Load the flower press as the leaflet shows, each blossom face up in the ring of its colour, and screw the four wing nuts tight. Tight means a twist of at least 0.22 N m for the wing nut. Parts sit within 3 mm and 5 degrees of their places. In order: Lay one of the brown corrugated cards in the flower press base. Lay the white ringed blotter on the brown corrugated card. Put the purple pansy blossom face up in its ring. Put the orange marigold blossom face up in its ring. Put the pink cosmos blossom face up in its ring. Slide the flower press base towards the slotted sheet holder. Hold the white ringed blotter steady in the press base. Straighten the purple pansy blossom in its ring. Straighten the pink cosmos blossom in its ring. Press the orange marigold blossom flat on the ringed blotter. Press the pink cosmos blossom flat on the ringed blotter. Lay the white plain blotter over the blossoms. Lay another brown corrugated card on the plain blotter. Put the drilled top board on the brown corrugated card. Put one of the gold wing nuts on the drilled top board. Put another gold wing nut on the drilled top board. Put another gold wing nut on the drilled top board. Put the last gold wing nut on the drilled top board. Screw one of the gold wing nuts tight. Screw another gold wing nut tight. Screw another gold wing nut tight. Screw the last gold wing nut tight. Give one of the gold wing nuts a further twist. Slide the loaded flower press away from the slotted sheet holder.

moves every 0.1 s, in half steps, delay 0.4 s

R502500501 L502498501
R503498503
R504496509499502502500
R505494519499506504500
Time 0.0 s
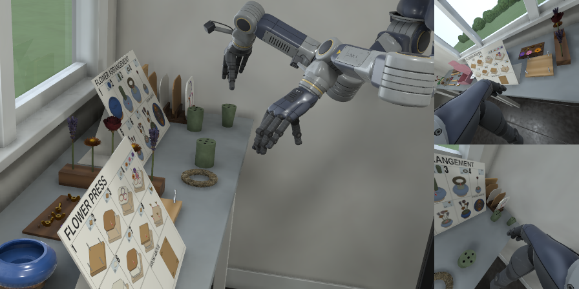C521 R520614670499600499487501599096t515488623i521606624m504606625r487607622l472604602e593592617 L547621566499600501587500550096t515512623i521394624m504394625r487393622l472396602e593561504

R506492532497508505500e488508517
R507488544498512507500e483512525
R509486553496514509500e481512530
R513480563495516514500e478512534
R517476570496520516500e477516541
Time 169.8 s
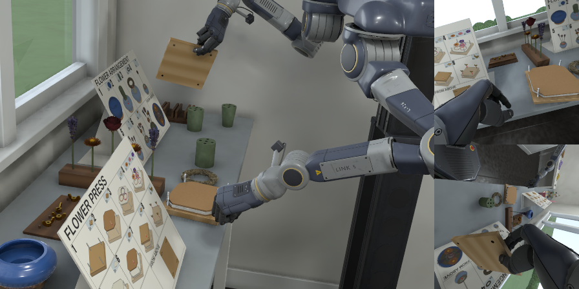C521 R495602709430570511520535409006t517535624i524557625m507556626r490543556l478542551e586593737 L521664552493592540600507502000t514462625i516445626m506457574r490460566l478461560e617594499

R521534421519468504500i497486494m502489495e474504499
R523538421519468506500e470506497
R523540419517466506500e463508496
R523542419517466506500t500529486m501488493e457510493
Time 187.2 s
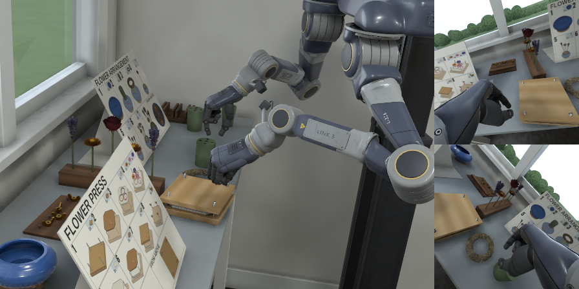C521 R512647649495600499402495483011t515528624i515565626m506543574r490540566l478539560e583623716 L516647570493595532599503515000t514462625i516445626m506457574r490460566l478461560e602607502

R501498506496508498500e495494509 L508492513
L505498506
hold
hold
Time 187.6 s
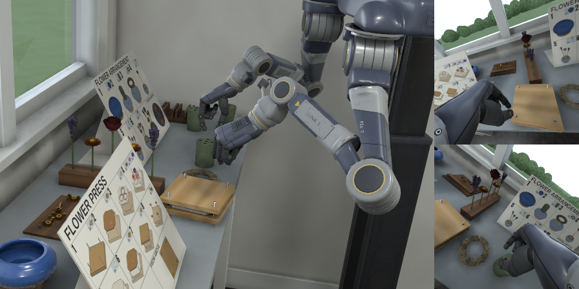C521 R509646655499599488400499504011t515528624i515565626m506543574r490540566l478539560e586623715 L518639580493596527597501523000t514462625i516445626m506457574r490460566l478461560e588619510

hold
L502500500498500500500
hold
hold
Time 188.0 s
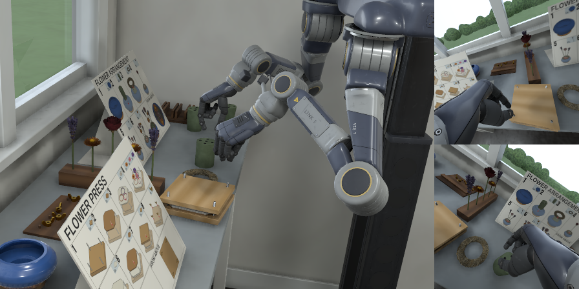C521 R509646656499599486400500508011t515528624i515565626m506543574r490540566l478539560e585623716 L519638582494596526597500525000t514462625i516445626m506457574r490460566l478461560e584621512

R504498498
L502498500
hold
hold
B500501500
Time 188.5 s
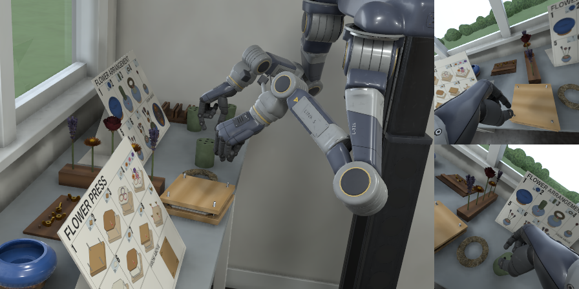C521 R509646656499599486400500508011t515528624i515565626m506543574r490540566l478539560e585623716 L519639581494597525597500525000t514462625i516445626m506457574r490460566l478461560e584621513

B502507499
R502500500 B504516498
B507526497
B510535497
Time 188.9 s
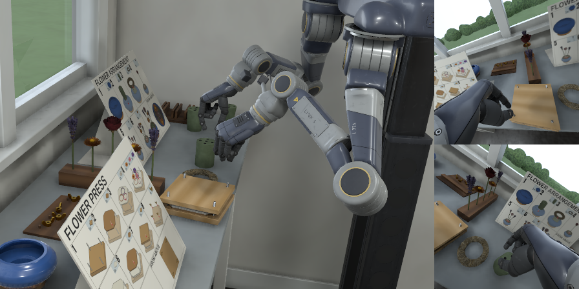C521 R509646655499599486400500508011t515528624i515565626m506543574r490540566l478539560e585623716 L519638581494597525597500525000t514462625i516445626m506457574r490460566l478461560e584621513

B512544496
B513552495
B515557494
B517561493
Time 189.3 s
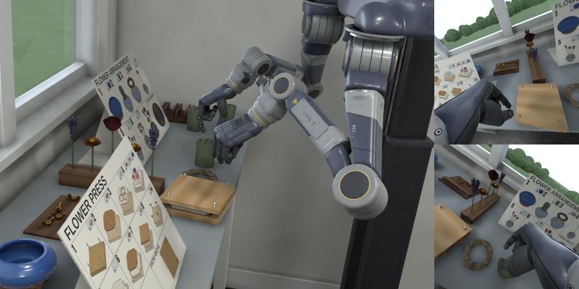C521 R508646649499599485400500508011t515528624i515565626m506543574r490540566l478539560e585623710 L517638575494597525597500525000t514462625i516445626m506457574r490460566l478461560e582621506

B518564493
B518565493
B517565493
B517563493
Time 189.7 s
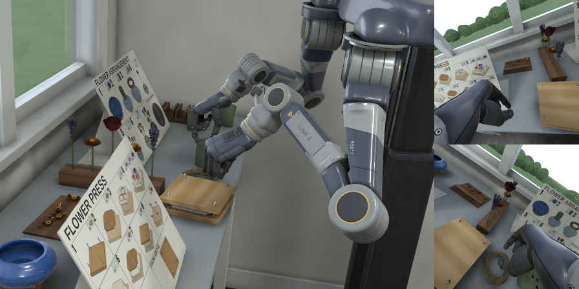C521 R504646626498599486400500510011t515528624i515565626m506543574r490540566l478539560e582623688 L512638552494597525597500523000t514462625i516445626m506457574r490460566l478461560e577621484

B516560494
B515555495
B513548495
B511540495
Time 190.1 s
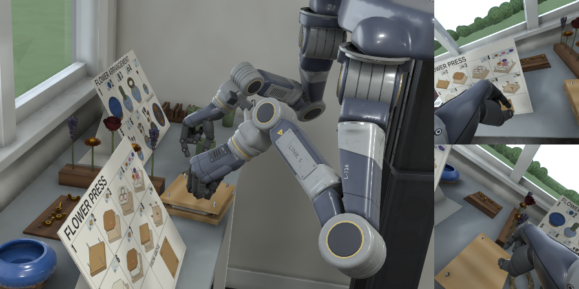C521 R498646599498599486401500512011t515528624i515565626m506543574r490540566l478539560e578623660 L505639525495597525598500521000t514462625i516445626m506457574r490460566l478461560e568621457

B508532497
B506522498
B503512499
hold
